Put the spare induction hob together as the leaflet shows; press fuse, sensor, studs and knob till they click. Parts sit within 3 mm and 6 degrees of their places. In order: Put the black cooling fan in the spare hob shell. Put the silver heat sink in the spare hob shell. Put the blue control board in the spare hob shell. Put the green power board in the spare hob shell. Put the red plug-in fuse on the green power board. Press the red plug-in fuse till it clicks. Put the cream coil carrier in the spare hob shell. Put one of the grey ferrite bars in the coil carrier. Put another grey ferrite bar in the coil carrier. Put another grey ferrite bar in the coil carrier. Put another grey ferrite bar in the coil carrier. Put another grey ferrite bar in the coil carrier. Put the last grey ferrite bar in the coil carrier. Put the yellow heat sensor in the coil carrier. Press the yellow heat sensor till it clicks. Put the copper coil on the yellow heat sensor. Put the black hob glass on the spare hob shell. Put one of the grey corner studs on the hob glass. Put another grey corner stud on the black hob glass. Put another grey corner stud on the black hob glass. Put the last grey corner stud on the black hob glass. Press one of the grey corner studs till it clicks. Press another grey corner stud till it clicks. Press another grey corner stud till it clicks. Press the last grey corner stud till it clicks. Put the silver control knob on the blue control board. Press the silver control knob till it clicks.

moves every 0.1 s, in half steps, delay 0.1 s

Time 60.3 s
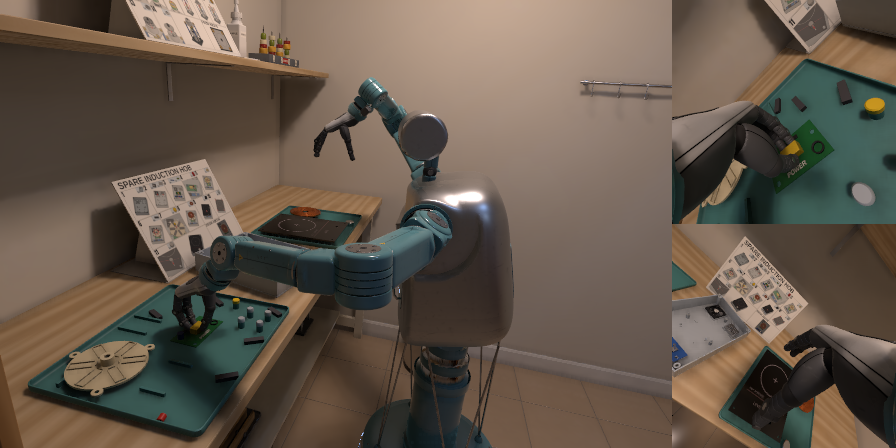C519 R502551567500600500404500528096t515488623i521606624m504606625e558526622 L430628440500600500596500471014t516468624i523440625m506440625e514570394

hold
L501476504
L504450513500502500500
L512428540500504500500
L522422571500506500500
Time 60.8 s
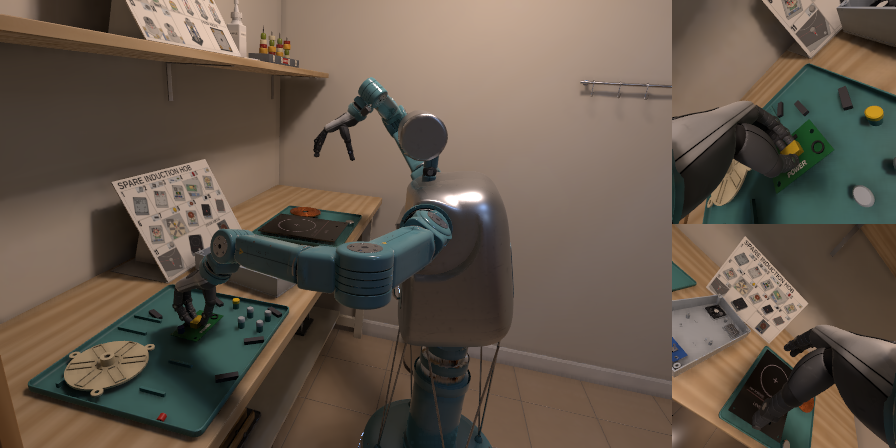C519 R502551567500600500404500528096t515488623i521606624m504606625e558526622 L431623441500600500596500471013t515468624i523440625m507440625e515569394

L528434596500506500500
L533456613500508500500
L535476621499508498500
L537488625499510498500
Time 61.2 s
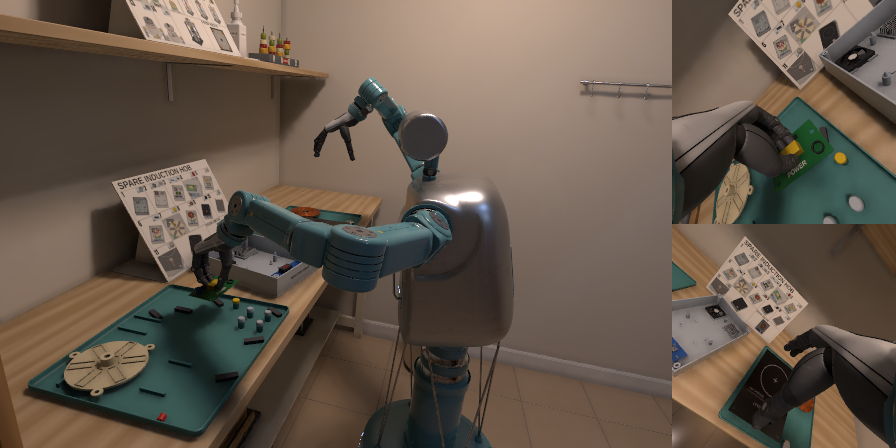C519 R502551567500600500404500528096t515488623i521606624m504606625e558526622 L438608464500600500594500465013t515468624i523440625m507440625e507562401

L537496625502510499500e449462560
L538500624502508499500e449464566
L538504624502508499500e450466574
L538512624502510499500e449470587
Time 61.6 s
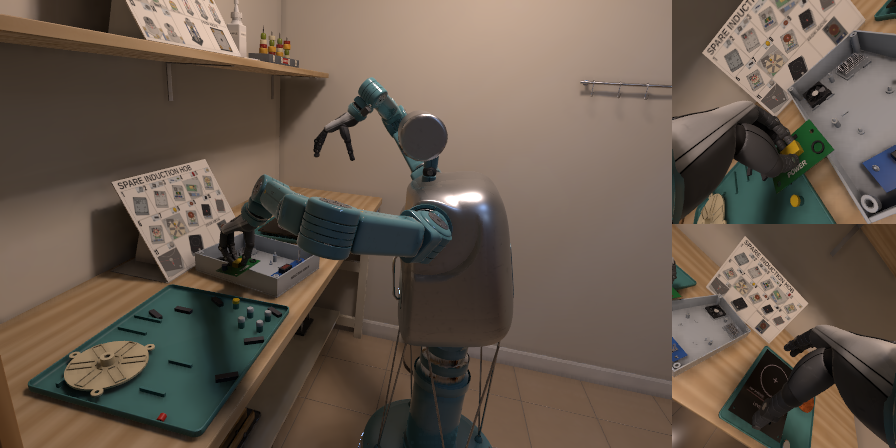C519 R502551567500600500404500528096t515488623i521606624m504606625e558526622 L446608491500600500591500460013t515468624i523440625m507440625e495554415

L535526619500510500500e451480593
L532538611501508502500e455494591
L525548580503506501500
L515550548502504499500
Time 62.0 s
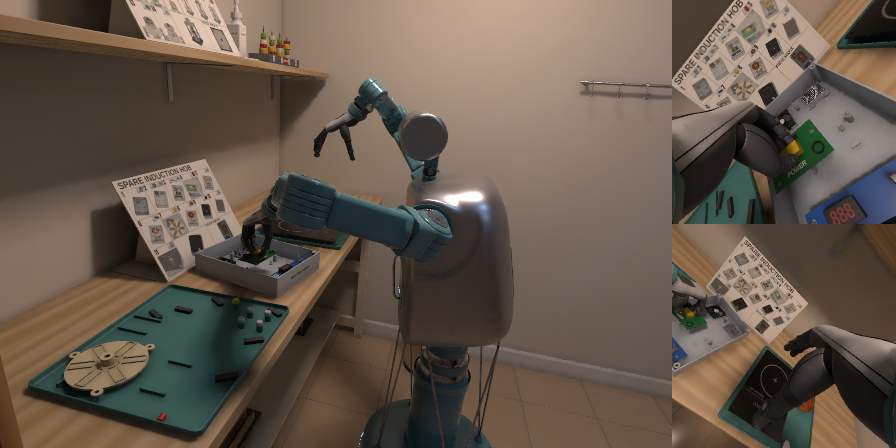C519 R502551567500600500404500528096t515488623i521606624m504606625e558526622 L453614515500600500589500454013t515468624i523440625m507440625e486552433

L507538521
L502522508
L501512502
hold
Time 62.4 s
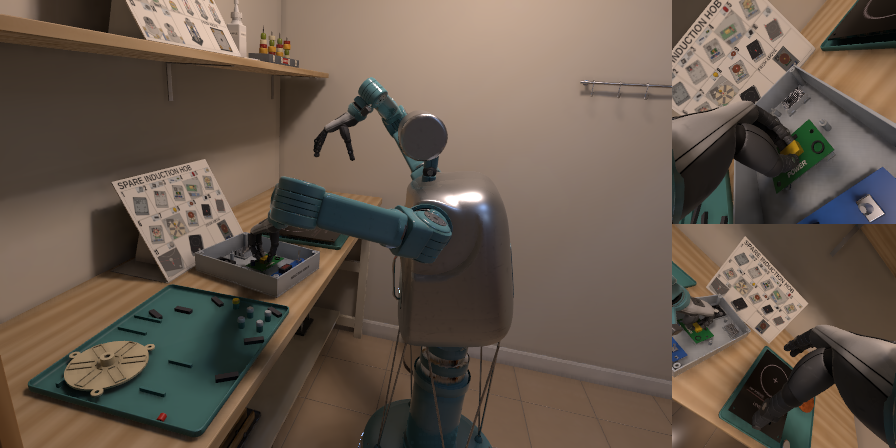C519 R502551567500600500404500528096t515488623i521606624m504606625e558526622 L455621520500600501588500453013t515468624i523440625m507440625e484555437

L499502498
hold
hold
hold
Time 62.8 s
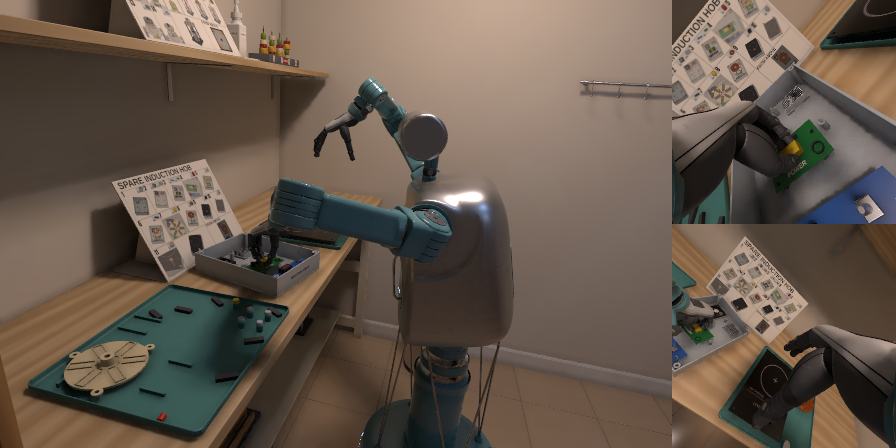C519 R502551567500600500404500528096t515488623i521606624m504606625e558526622 L455622520500600501588500453013t515468624i523440625m507440625e484555437

L498504501498500501500
L497506499497500499500
L499508498497500499500
L500510500
L501510502
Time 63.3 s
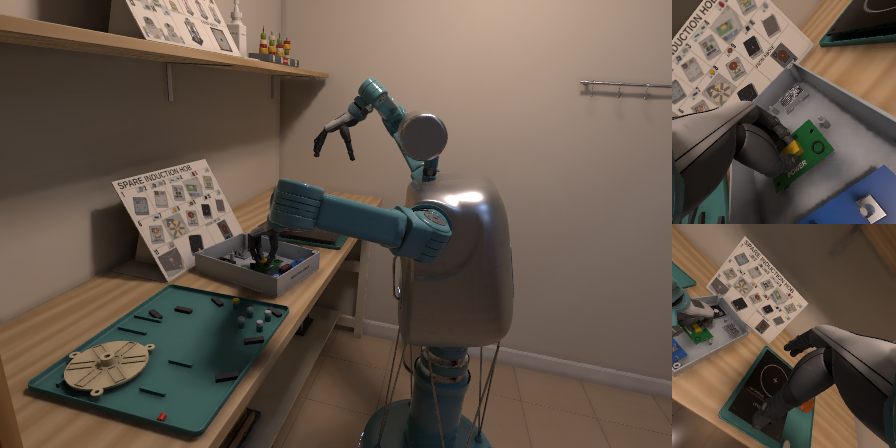C519 R502551567500600500404500528096t515488623i521606624m504606625e558526622 L454623519501600499588499453013t515468624i523440625m507440625e484556437

L500510500
L502508499
L502506499
Lt502487497i500506499
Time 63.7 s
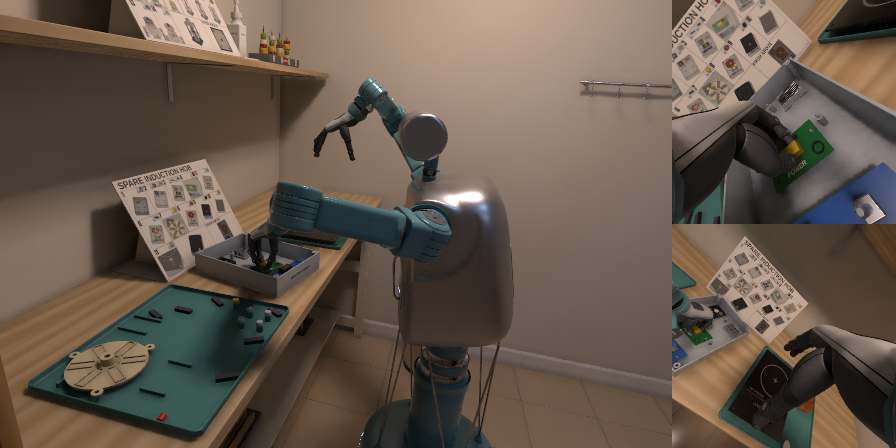C519 R502551567500600500404500528096t515488623i521606624m504606625e558526622 L455625519501600499588499453013t515468624i523440625m507440625e483557437

hold
hold
hold
L498502501t501490497i499505498m499505498
Lt500497499i499502499m500502499
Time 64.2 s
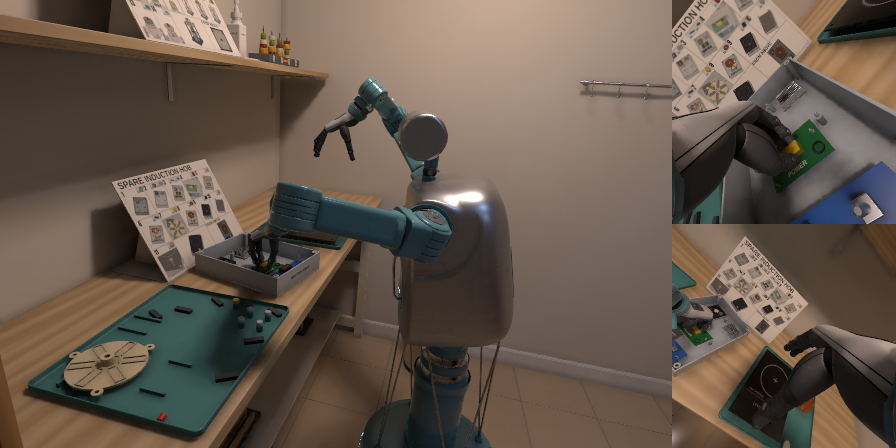C519 R502551567500600500404500528096t515488623i521606624m504606625e558526622 L455625519501600499588499453013t516468624i524440626m507440625e483557437

Lt500501500i500499500m500499500
Lt500501500i500498500m500498500
Lt500502500i500498500m500498500
Lt500502500i500497500m500497500
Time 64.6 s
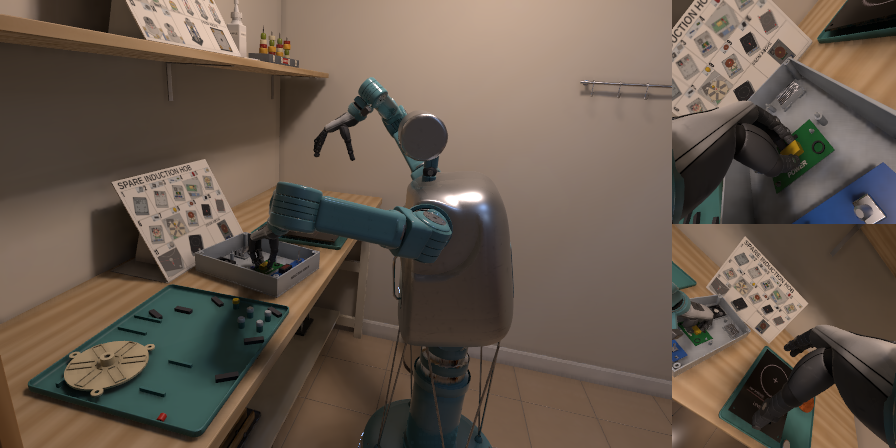C519 R502551567500600500404500528096t515488623i521606624m504606625e558526622 L454626520501600499588499453017t516470625i524439625m507438625e483557438

Lt500504500i500495500m500496500
Lt500502500i500495500
L500500500i501494501
hold
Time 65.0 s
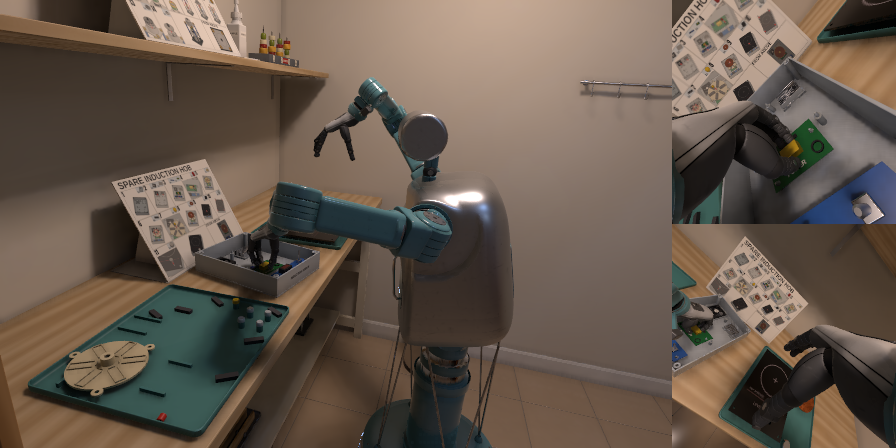C519 R502551567500600500404500528096t515488623i521606624m504606625e558526622 L455626519501600499588499453023t516473625i524436625m507434625e483557438

Li501494501
hold
Li501494501
hold
Li501494502
L498498501i501493502
L498488501
L498476501
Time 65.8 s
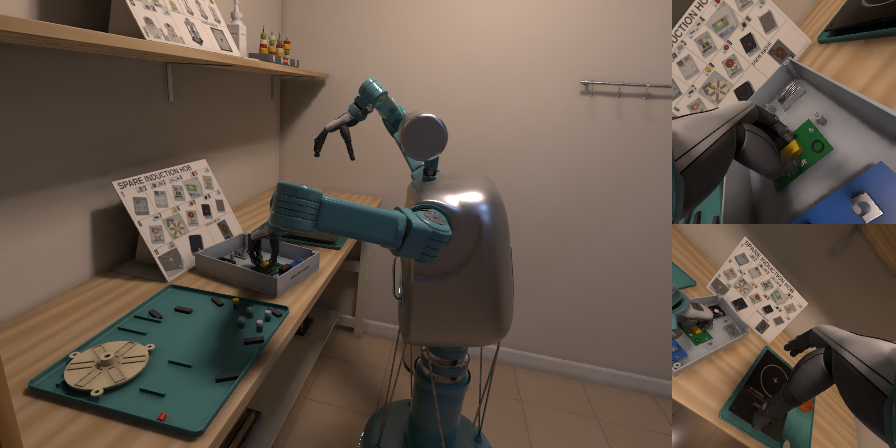C519 R502551567500600500404500528096t515488623i521606624m504606625e558526622 L455625519501600499588499453025t516473625i525432626m507434625e483557437

L500470500i500501499e506478500
L500474500i499503499
L500486500i499504499m500499500
hold
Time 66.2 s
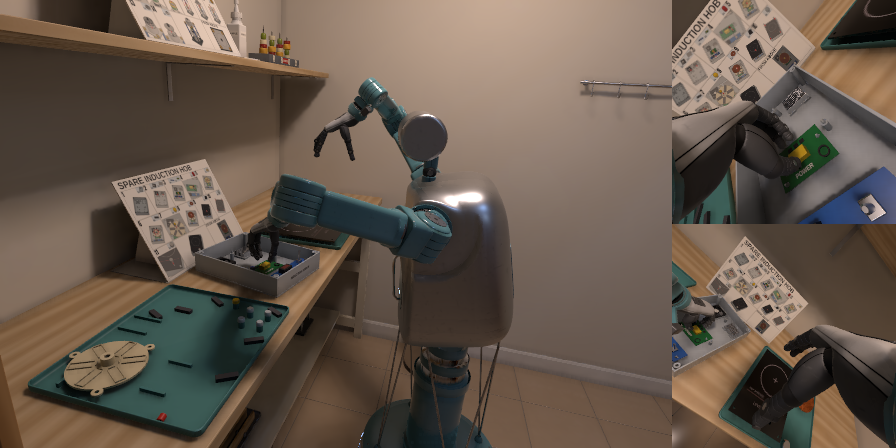C519 R502551567500600500404500528096t515488623i521606624m504606625e558526622 L455620520501600499588499453026t516473625i525431626m507434625e484554437

Lt499500500
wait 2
L500500500t500504501i500494501m499504498
Lt500516502i498482502m498516486
Lt500529501i497469501m499521470
Lt500534498i494469498m500518458
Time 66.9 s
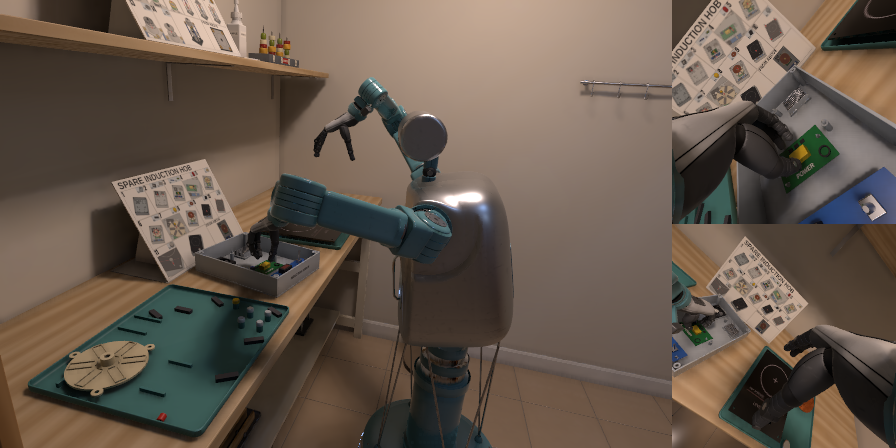C519 R502551567500600500404500528096t515488623i521606624m504606625e558526622 L455619519501600499588499453030t515477626i524427627m505439621e484553437

Lt500525496i494478496m501508465
Li494490497m501503482
Lm501501494
Lm500500496
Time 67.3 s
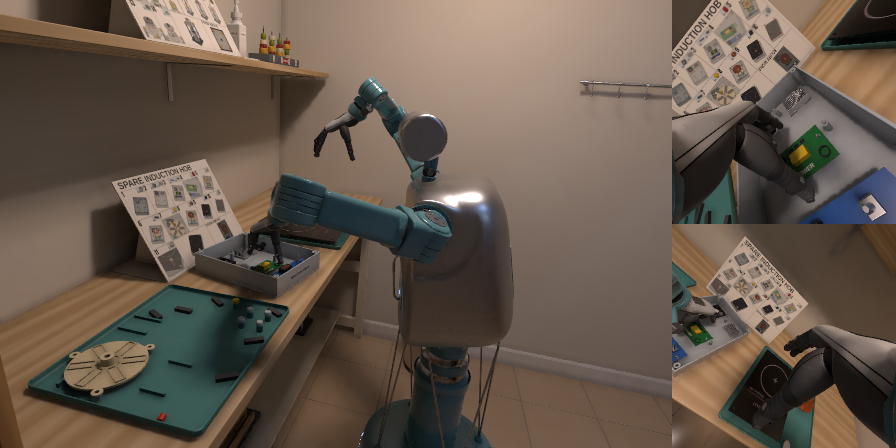C519 R502551567500600500404500528096t515488623i521606624m504606625e558526622 L455619519501600499588499453070t515510623i517395624m506457578e484553437

L499496498t500494501i499502501
L499482484498500501500t500489502i500508502
L497468463494498502500t500484501i500511501
L491466431489496505500t500486501i500512501
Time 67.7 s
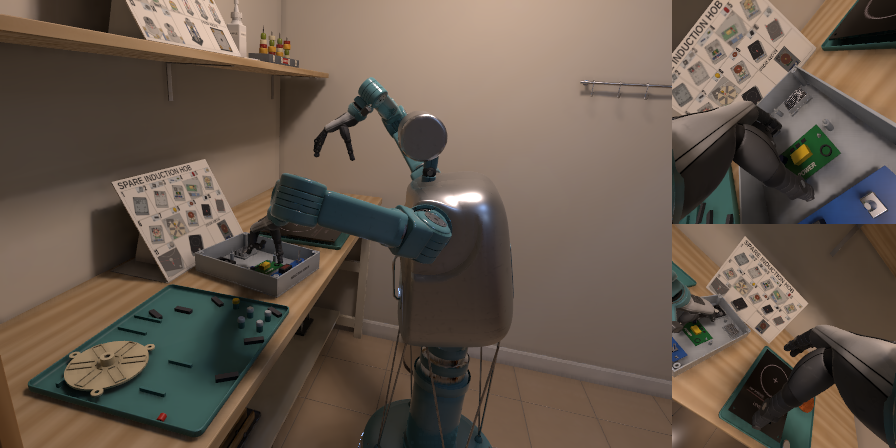C519 R502551567500600500404500528096t515488623i521606624m504606625e558526622 L454617517500600498588499453061t515504624i515401626m506457574e486552434

L488472401486494509500t500490500i500507499e536486432
L487482383483492507500t500489500i500509499
L487490378481492508500t500487500i500510500
L486496381481494508500t500488500i500512500
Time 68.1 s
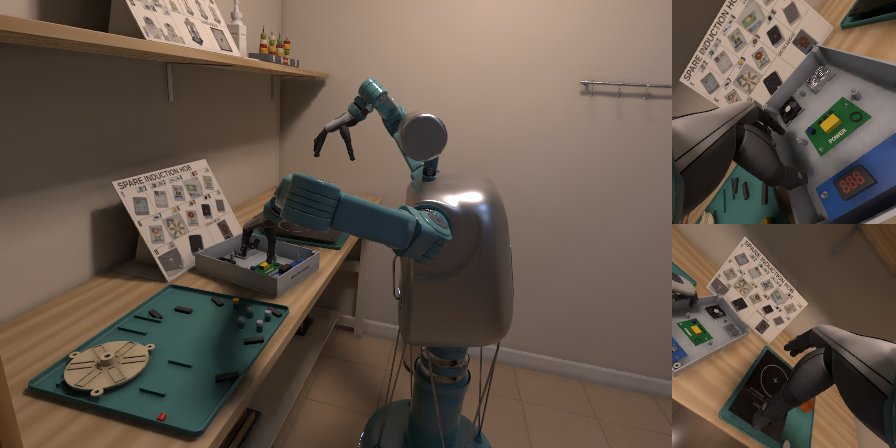C519 R502551567500600500404500528096t515488623i521606624m504606625e558526622 L452612498496599489590499457043t515491625i515411625m506457574e492550422

L486500381481494508500t500490500i500512500e549522428
L485500379481494508500t500492500i500512500e553524433
L485500379480492508500t500491500i500512500e553534435
L486500381480492508500t501500500i500504500e553548440
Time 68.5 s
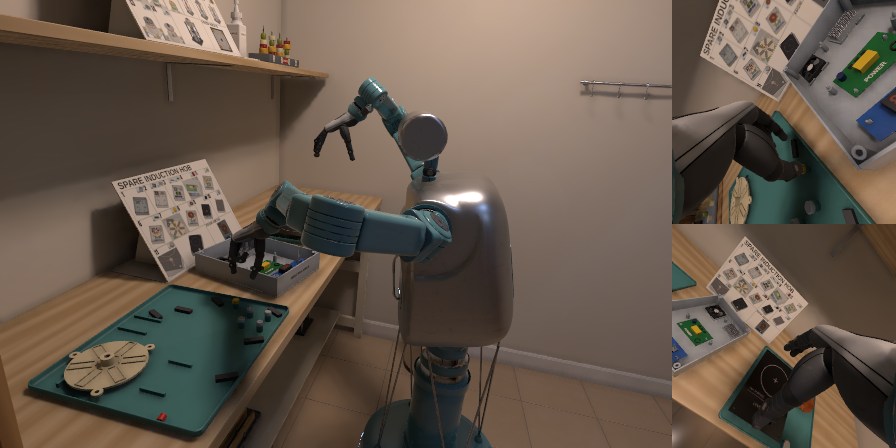C519 R502551567500600500404500528096t515488623i521606624m504606625e558526622 L449611472490597476592499461022t515478625i515425626m506457574e503556406

L485502379481492506500t501495499i500506499m500500499
L485502379481492506500t500498500m500500501
L485500379481494508500t500497499i500503499m501500500
L485500379480494508500t500493499i500507499m500500499
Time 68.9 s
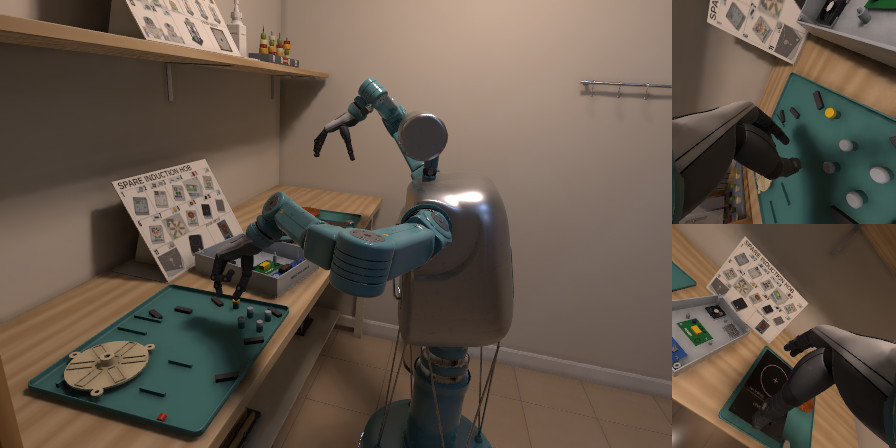C519 R502551567500600500404500528096t515488623i521606624m504606625e558526622 L445611445487592462594499466014t515473624i516433625m506457574e515566394

L485502379479492507500t500498500i500500501m500499500
L484504379481492506500i500499500
L484504381481494506500t500495499i500504499m500500499
L486506381481494506500t500499500i500502500m500500501
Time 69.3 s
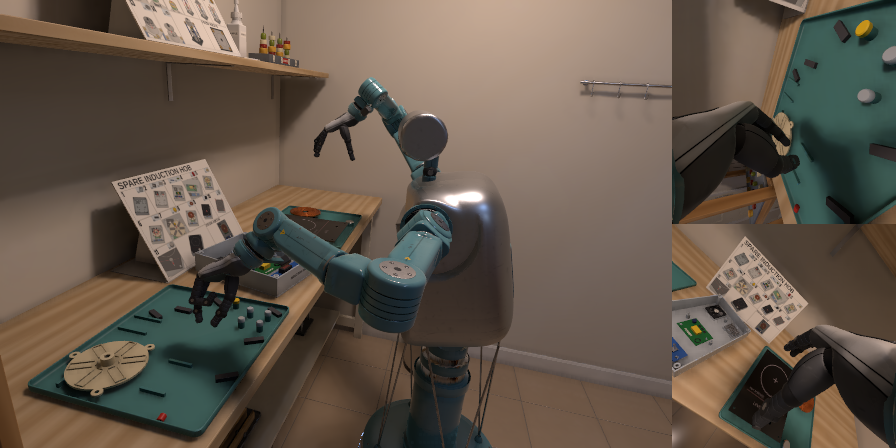C519 R502551567500600500404500528096t515488623i521606624m504606625e558526622 L442611418485585449596500471009t515470624i516435625m506456574e527576387

L486510381481492506500t500494498i500506499m500500499e536534493
L485518383481492506500t501491497i502510497m500500497
L485526392481494506500t500503501i500498501m500500501
L490534415484496503500
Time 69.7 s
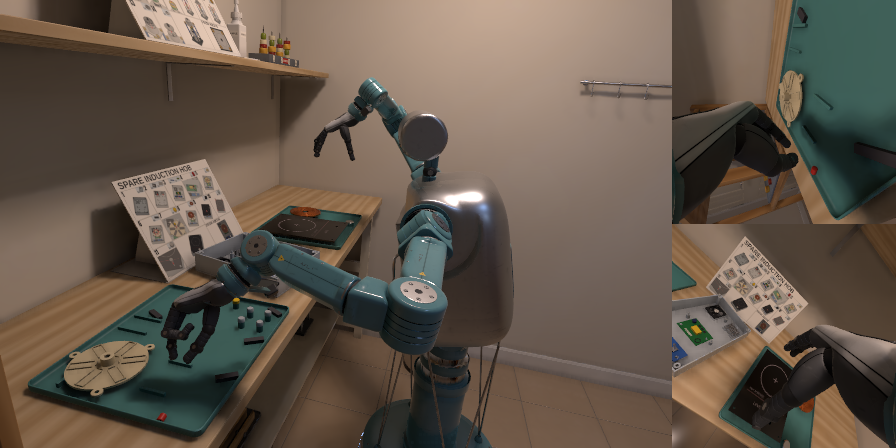C519 R502551567500600500404500528096t515488623i521606624m504606625e558526622 L439613392485576437597500476001t516464623i516441624m506456573e534583385

L494534445490498503500m500500502
L496528474496498501500m500500501
L499520490
L500510500
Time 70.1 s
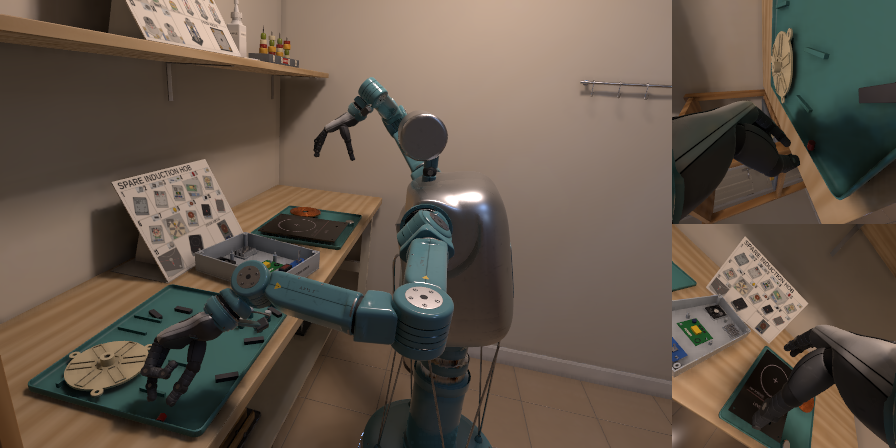C519 R502551567500600500404500528096t515488623i521606624m504606625e558526622 L437620378485571431598500479008t515470625i516436626m506456574e537584385

L500506500
hold
hold
hold
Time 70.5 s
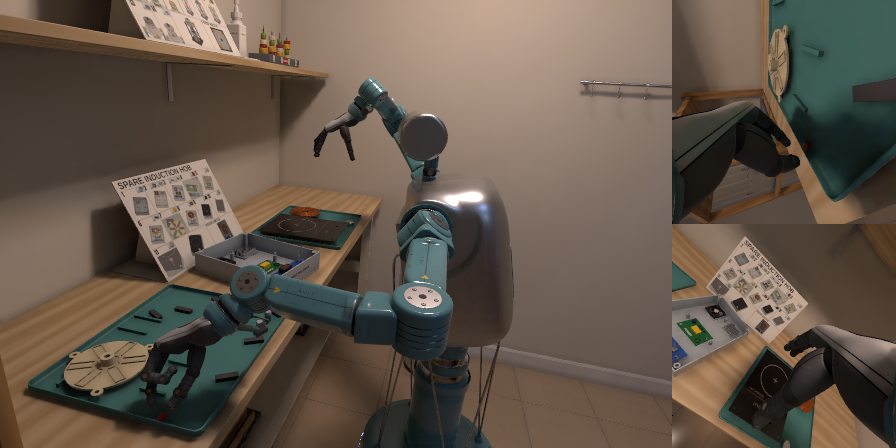C519 R502551567500600500404500528096t515488623i521606624m504606625e558526622 L437622378485571431598500479009t515470625i516436626m506457574e537584385

L499504504
L498508507
L500510506498500501500
L501510502
L500514500
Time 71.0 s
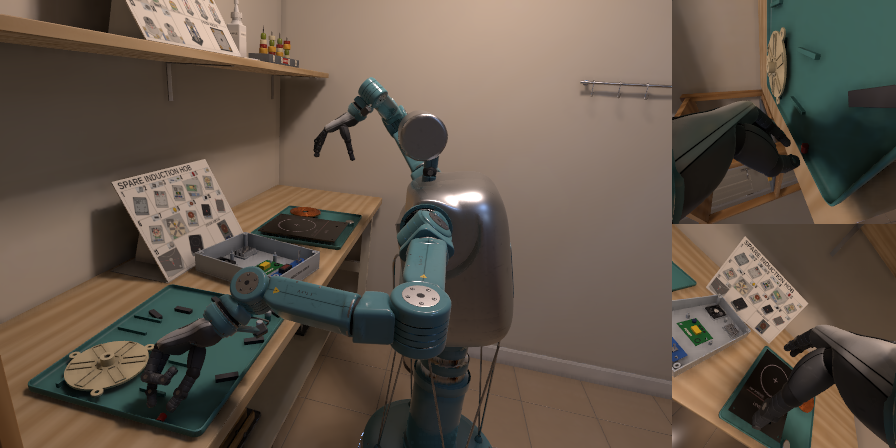C519 R502551567500600500404500528096t515488623i521606624m504606625e558526622 L437623379485571431598500479009t515470625i516436626m506457574e536584385

L500518500
L500520500e497490499
L500518500
L500514500
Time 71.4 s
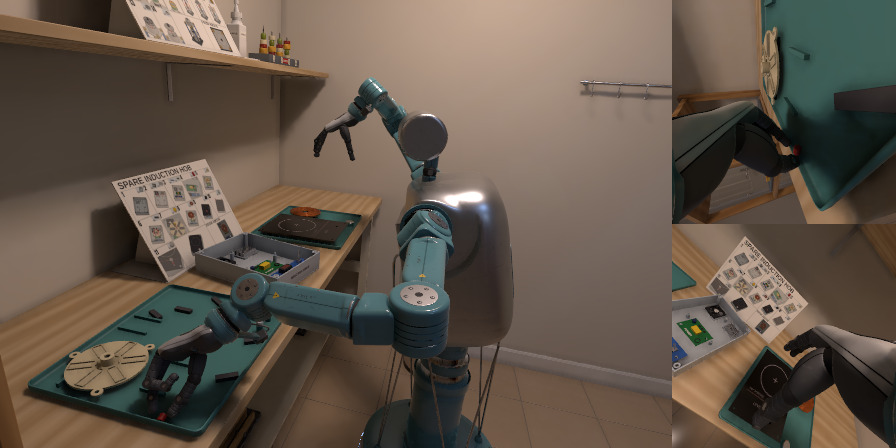C519 R502551567500600500404500528096t515488623i521606624m504606625e558526622 L437627379485570431598500479009t515470625i516436626m506457574e536583385

L500508500
L500504500
L500502500
hold
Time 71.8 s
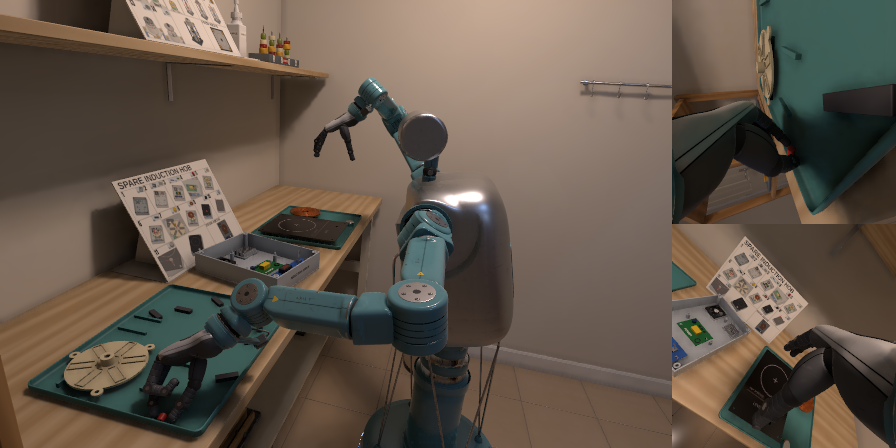C519 R502551567500600500404500528096t515488623i521606624m504606625e558526622 L437629379485570431598500479009t515470625i516436626m506457574e536582385

hold
Lt500494500i500506500
hold
Lt500494500i500506500
Lt500494500i501507500
Lt500497499i501504499
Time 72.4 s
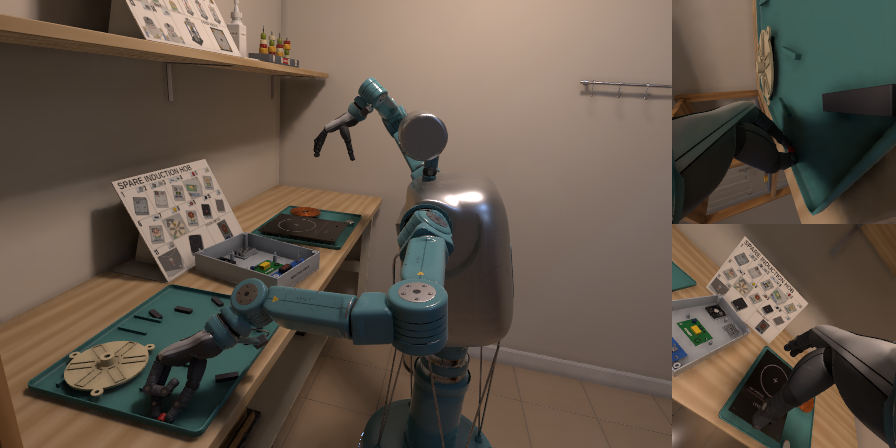C519 R502551567500600500404500528096t515488623i521606624m504606625e558526622 L437629379485570431598500479002t515465625i516441626m506457574e536582385

Lt501492497i502509496m500500498
Lt501487495i502513494m500500497
Lt501491497i501508497
Lt501493498i501506498m500500497
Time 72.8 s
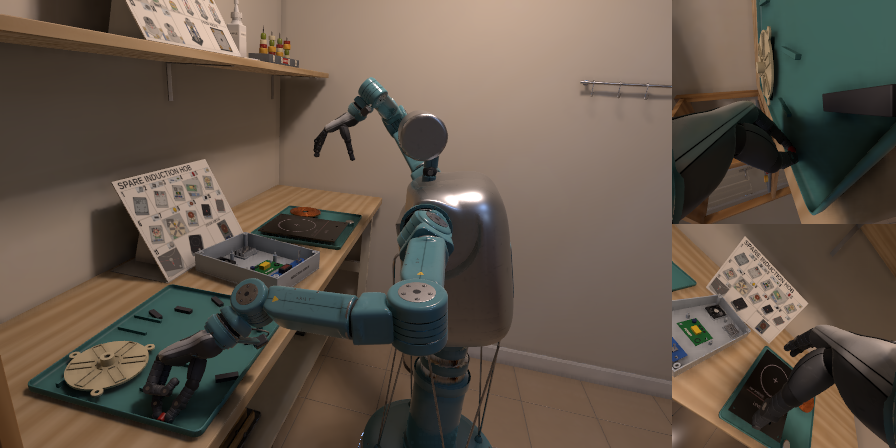C519 R502551567500600500404500528096t515488623i521606624m504606625e558526622 L437629379485571431598500479000t515464624i516443625m506456572e536582385

Lm500500497
Lm500500497
Lm500500497
hold
L499492504506500498500m500500497
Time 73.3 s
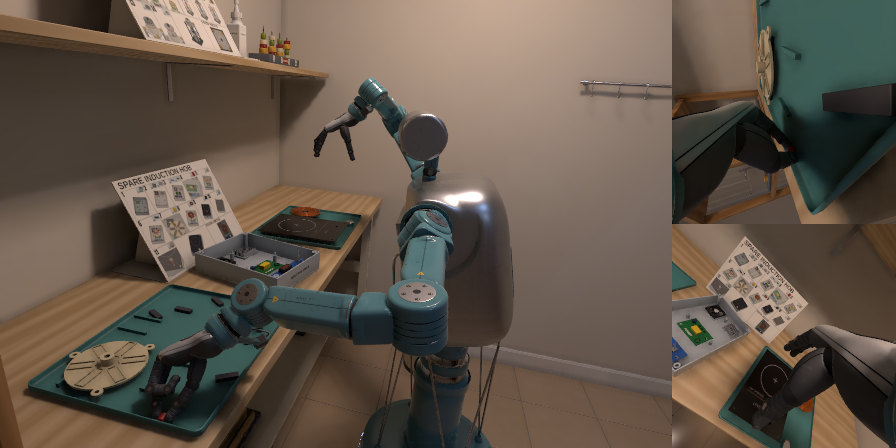C519 R502551567500600500404500528096t515488623i521606624m504606625e558526622 L437629379485570431598500479000t515464624i516443625m506456568e536582385

L500478513514498498500
L501470525527494498500
L502472539542490495500m500499498
L500478548555488494500
